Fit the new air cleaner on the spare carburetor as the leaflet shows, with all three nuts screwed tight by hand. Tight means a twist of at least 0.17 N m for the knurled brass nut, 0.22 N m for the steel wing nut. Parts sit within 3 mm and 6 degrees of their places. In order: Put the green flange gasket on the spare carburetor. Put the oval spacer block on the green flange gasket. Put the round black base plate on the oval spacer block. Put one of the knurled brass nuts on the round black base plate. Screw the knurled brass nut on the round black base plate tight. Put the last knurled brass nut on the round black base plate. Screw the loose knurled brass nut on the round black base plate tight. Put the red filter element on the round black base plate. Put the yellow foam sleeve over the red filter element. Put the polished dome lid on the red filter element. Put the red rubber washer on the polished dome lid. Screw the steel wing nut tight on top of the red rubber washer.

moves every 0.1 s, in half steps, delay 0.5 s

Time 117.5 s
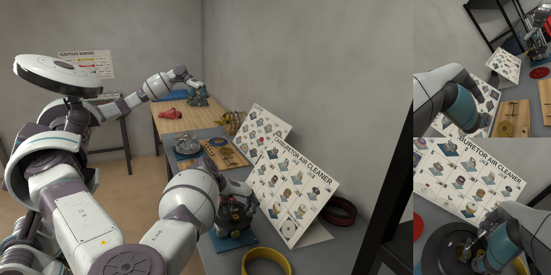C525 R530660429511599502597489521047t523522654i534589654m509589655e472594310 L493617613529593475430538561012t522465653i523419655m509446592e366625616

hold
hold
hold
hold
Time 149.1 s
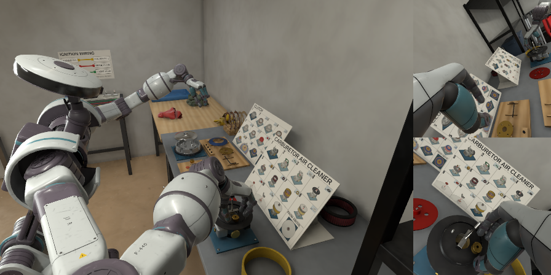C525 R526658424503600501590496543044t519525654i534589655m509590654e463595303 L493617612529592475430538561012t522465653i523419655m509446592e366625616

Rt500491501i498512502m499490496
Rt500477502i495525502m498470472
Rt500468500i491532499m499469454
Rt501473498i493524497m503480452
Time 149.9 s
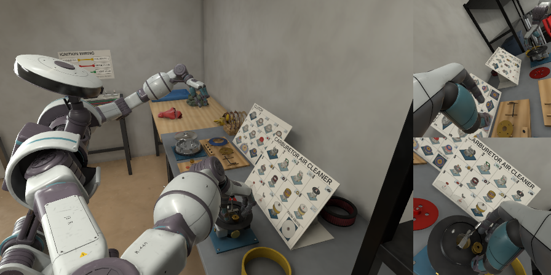C525 R526658425503600501590497542056t521511655i530608657m505567637e463595303 L493618613529593475430538561012t522465653i523419655m509446592e366625616

hold
Rt500506501i500496501
Rt500510501i500493502
Rt500512501i500491501
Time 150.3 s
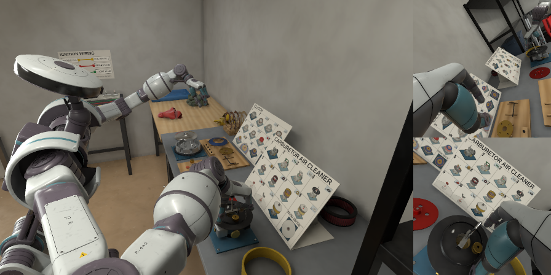C525 R526658425503600501590497543084t521486652i522628653m508554598e463595303 L493617613529593475430538561012t522465653i523419655m509446592e366625616

Rt500511500i500490500
Rt500510500i500490500
Rt499510500i499490500
Rt499511500i499490500
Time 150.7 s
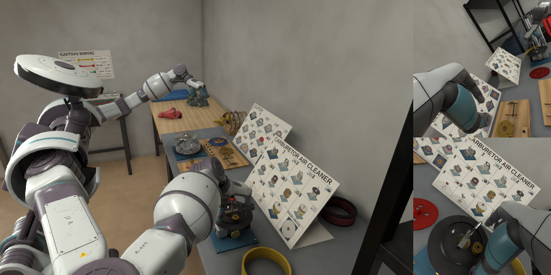C525 R526658425503600501590497543080t522490653i522626654m508555593e463595303 L493617613529593475430538561012t522465653i523419655m509446592e366625616

Rt500512500i500489500
Rt500510500i500489500
Rt500509500i500489500
Rt500509500i500489500
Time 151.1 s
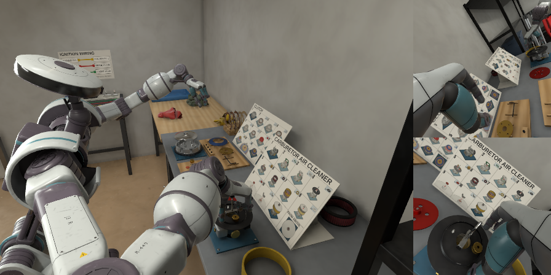C525 R526658425503600501590497543059t522504653i522614655m508555593e463595303 L493617613529593475430538561012t522465653i523419655m509446592e366625616

Rt500509500i501489500
Rt500509500i501489500
Rt500508500i500495500
Rt500503500i500496500
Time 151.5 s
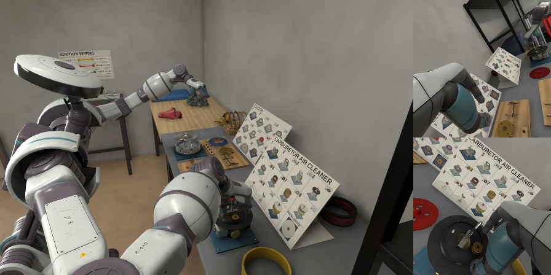C525 R526658425503600501590497543039t521518653i521600655m508555593e463595303 L493617613529593475430538561012t522465653i523419655m509446592e366625616

Rt500499500i500499500
Rt501505499i501492499m500500499
Rt500501500i500499500m500499500
R500504500t501505499i501496499m500500499
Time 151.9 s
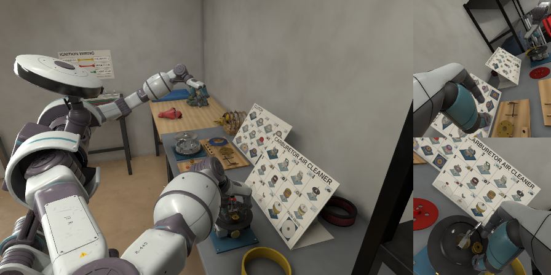C525 R526658425503600501590497543022t521528653i522587655m508554593e463595303 L493617613529593475430538561012t522465653i523419655m509446592e366625616

R500512500500502500500t500499500i500503500m500500501
R500520500500504500500
R500522500500504500500
R500518500500504500500
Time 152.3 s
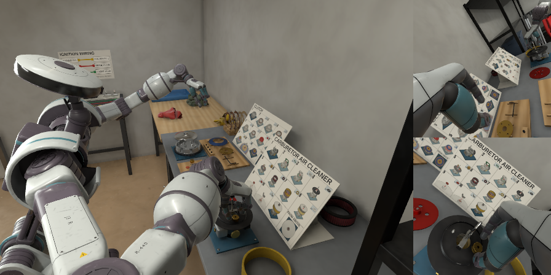C525 R526658425503600501590497543016t521532653i523582654m508554592e463595303 L493617613529593475430538561012t522465653i523419655m509446592e366625616

hold
hold
Rt501499501
hold
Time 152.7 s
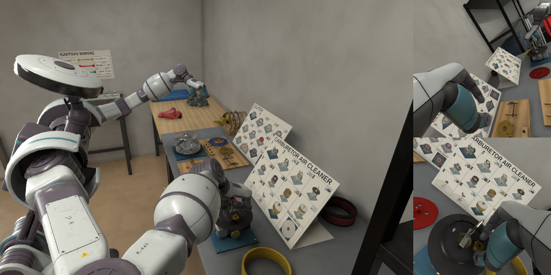C525 R526661424503600501591497541016t521532653i523583654m509554593e464596303 L493617613529593475430538561012t522465653i523419655m509446592e366625616

Rt501501501i500499501
Rt501503501i500497501
Rt500504500i500496500
Rt500504500i500493500
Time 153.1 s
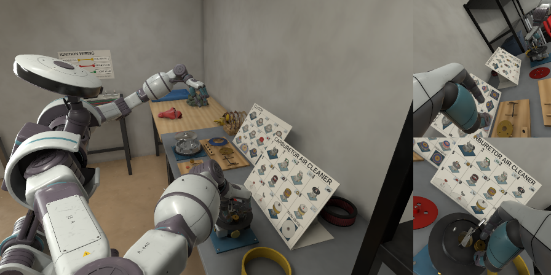C525 R526661425503600501592497540015t521533652i523584654m509554593e464596304 L493617613529592475430538561012t522465653i523419655m509446592e366625616

Rt500505500i500494500
Ri500499500
Rt500506500
Rt501506498i501491498m500500499
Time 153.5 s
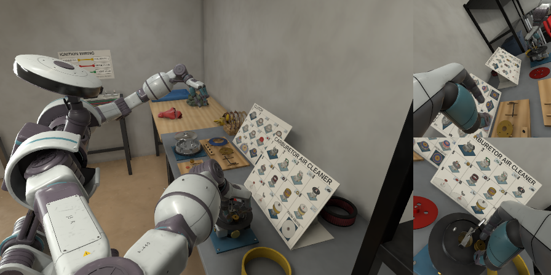C525 R526661425502600501592497540012t521535653i523582655m509554593e464596304 L493617613529592475430538561012t522465653i523419655m509446592e366625616

Rt502519494i504477493m500500496
Rt504530489i506466487
Rt504534486i507464484m500500496
Rm500500496
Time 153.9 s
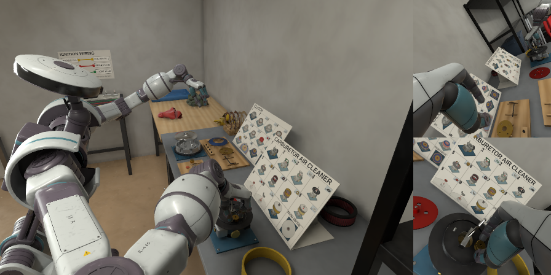C525 R526661425502600501592497540009t521537654i523580655m509554593e464595304 L493617613529592475430538561012t522465653i523419655m509446592e366625616

Rm500500496
Rm500500496
Rt505533487m500500496
R501508497500506500500
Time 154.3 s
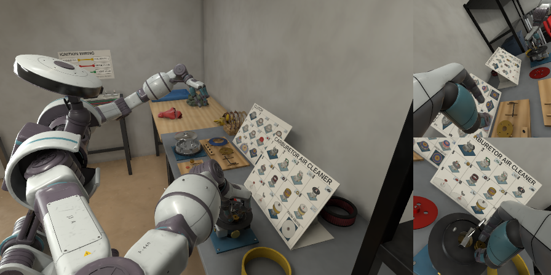C525 R526661425503600501592497539006t521539653i525576655m509554589e464596304 L493617613529592475430538561012t522465653i523419655m509446592e366625616

R502508496500518500500m500500496e511492507
R501508495500526500500
R502508492500528500500
R501508490498528501500t508533487m500501498
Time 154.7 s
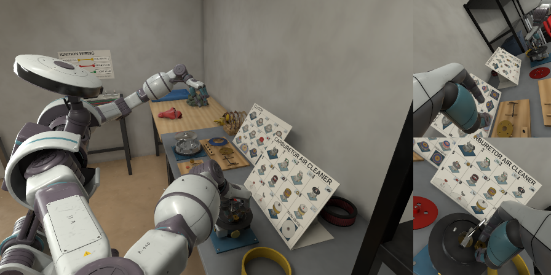C525 R526661425503600501592497540006t520539653i524576655m509555584e464596303 L493617613529592475430538561012t522465653i523419655m509446592e366625616

R503508489498530501500
R502508487498524501500
hold
R500508496499504498500
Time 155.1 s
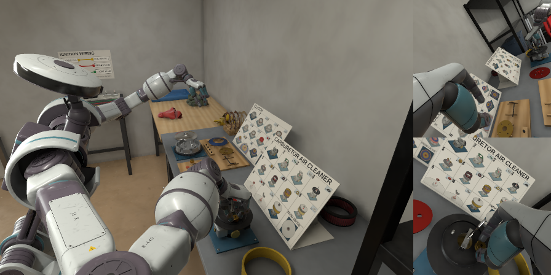C525 R526661425503600501597497525006t518539652i524576655m509555580e467594306 L493618613529592475430538561012t522465653i523419655m509446592e366624616

R501508497
R501508497
hold
R501506497t502517495i503482494
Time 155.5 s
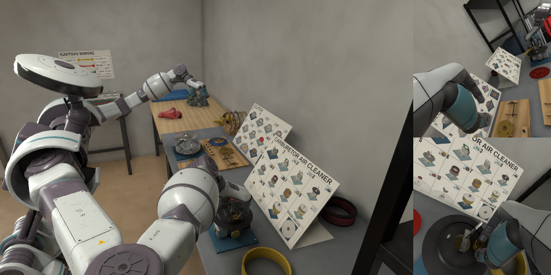C525 R526661423503600501599497510006t521540652i524575655m509556579e470594308 L493617613529592475430538561012t522465653i523419655m509446592e366624616

R501500497t501500500i500499500
R501498497t500499500i500501500
hold
R499500503500492500500t500500499i500501500
R497498511502480499500
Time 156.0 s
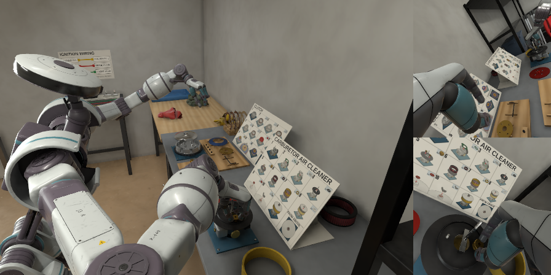C525 R526661423503600500599497510006t521540652i524576655m509556579e470594308 L493617613529592475430538561012t522465653i523419655m509446592e366624616

R496500514501476497500t500496500i499504500m500500501
R495504512501482497500t500494500i499506499m500501504
R497506506t500494501i499506499m500500506
R499504503500496500500t500498501i500503500m500499510
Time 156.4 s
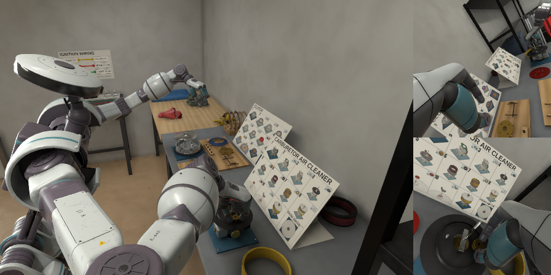C525 R526661423503600500599497512009t521537653i523578655m509556579e470594308 L493617613529593475430538561012t522465653i523419655m509446592e366624616

hold
Ri500499500m500501504
Rm500500503
Rt500504500i500497500m500499503
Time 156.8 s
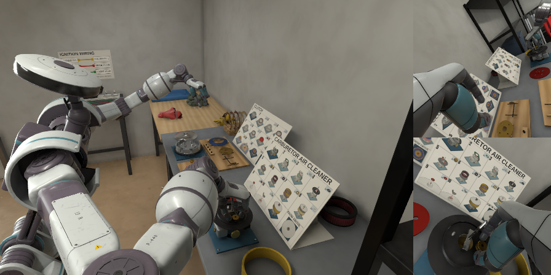C525 R525662426505600501597495524018t521532653i523584654m509556583e468595307 L493617613529593475430538561012t522465653i523419655m509446592e366624616

Rt500505500i500496500
Rt500505500i500496500
Rt500504500i501495500
Rt500504500i501496500
Rt500499500i501496500
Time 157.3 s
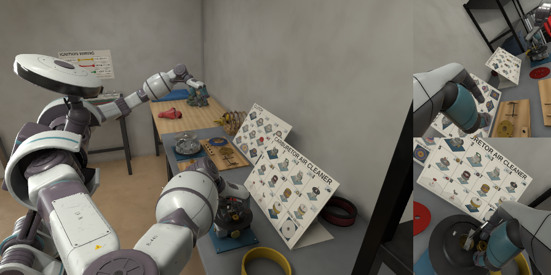C525 R525662426505600501597495525017t521532653i523584655m509555591e468595307 L493617613529593475430538561012t522465653i523419655m509446592e366624616

Rt500505499i500496499
Rt501516495i502485495m500500497
Rt503527491i504475491m500499496
Rt503531488i505471488
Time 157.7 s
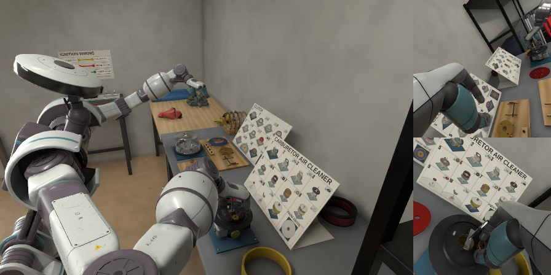C525 R525662426505600501597495525009t522537653i523579655m509554592e468595307 L493617613529593475430538561012t522465653i523419655m509446592e366624616

Rt503531488i505471488m500500496
Rt503533487i506469487m500500496
Rm500500496
Rm500500496
Rm500500496
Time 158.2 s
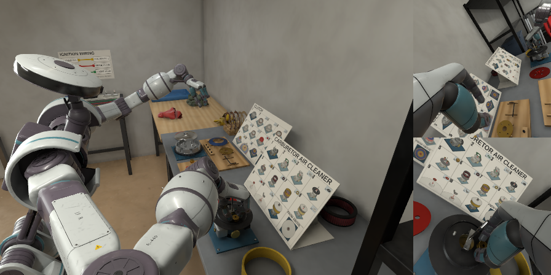C525 R525662426505600501597495525005t522540653i524576654m509553589e468595307 L493618613529593475430538561012t522465653i523419655m509446592e366624616

R501498497
R501498495m500501497
R502500492
R503500489
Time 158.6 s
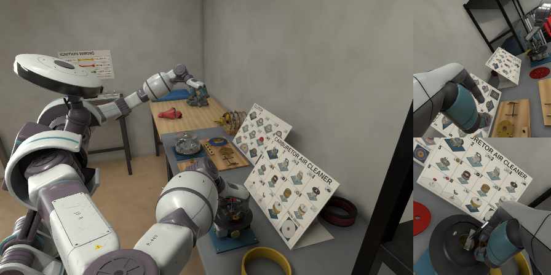C525 R525662426505600501597495525004t522540653i524576654m509553585e468595307 L493617613529593475430538561012t522465653i523419655m509446592e366624616

R503498489m500501498
hold
hold
R503500489500510500500
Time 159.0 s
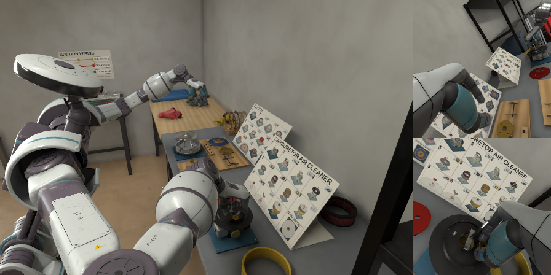C525 R525662426505600501597495525004t523540653i524576654m509554581e468595306 L493618613529592475430538561012t522465653i523419655m509446592e366624616

R504500486500516500500
R504500486500512500500
Re497492495
hold
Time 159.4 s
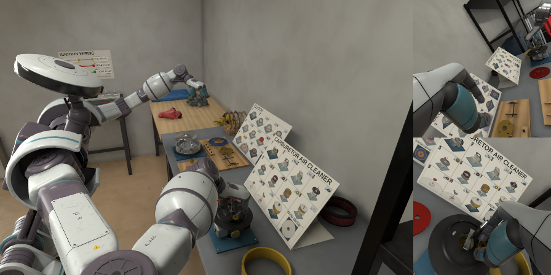C525 R525662426505600501597495525005t524540653i524576654m509555579e468595306 L493618613529592475430538560012t522465653i523419655m509446592e366624616

hold
R503500485498508501500
R503498482498512501500
R503500482499510498500
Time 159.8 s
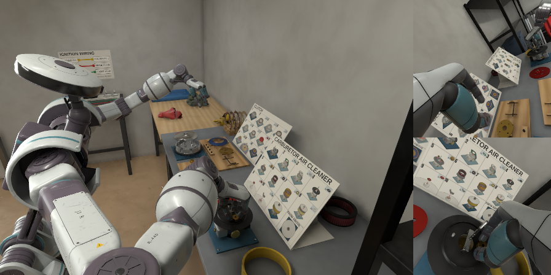C525 R526662426504600501598495519005t523540653i524576654m509555578e469594307 L493618613529592475430538560012t522465653i523419655m509446592e366624616

R503500482499506498500
hold
hold
R502500480498508501500
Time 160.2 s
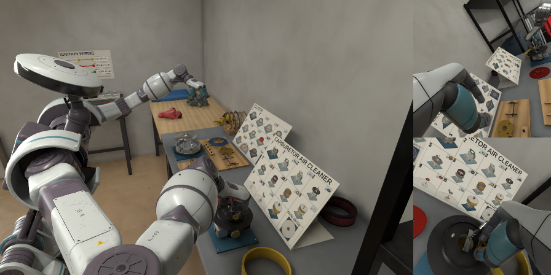C525 R526662426504600501599496516005t523540653i524576654m509555578e470594308 L493618613529592475430538560012t522465653i523419655m509446592e366624616

R502500480498514501500
R501500478497520499500
R501500478499520498500
R501500478500514500500
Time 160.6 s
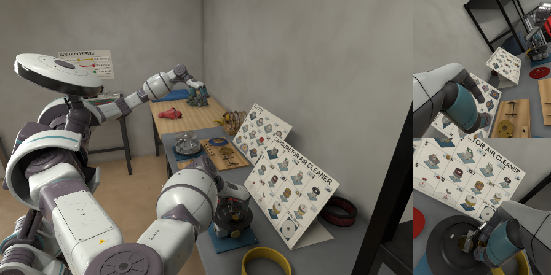C525 R526662425505600501599495514005t523540653i524576654m509555578e470594308 L493618613529592475430538560012t522465653i523419655m509446592e366624616

R500500479498508501500
hold
hold
R500500484
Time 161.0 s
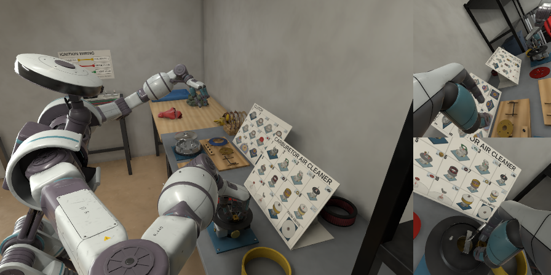C525 R526662425505600501600495504006t524540653i524576654m509555578e472594310 L493618614529592475430538560012t522465653i523419655m509446592e366624616

R500500488
R500500493
R501500495
R500500493
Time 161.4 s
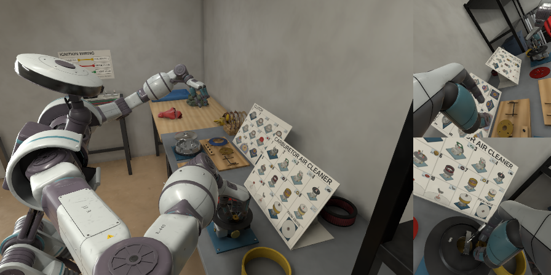C525 R526662425505600501600495502006t524540653i524576654m509555578e473593310 L493618613529592475430538560012t522465653i523419655m509446592e366624616

hold
hold
Rt502517495i503484495
Rt501500500i500499500
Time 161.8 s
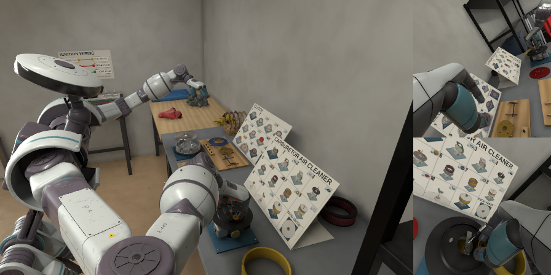C525 R526662426504600500600496501005t523540653i524576654m509555578e474593312 L493618613529593475430538561012t522465653i523419655m509446592e366624616

Rt500499500i500501500
hold
R500500496t499500499i499500499
Ri499500500
Rt499496500i499504500m500500501
Rt498493500i499507500m500499507
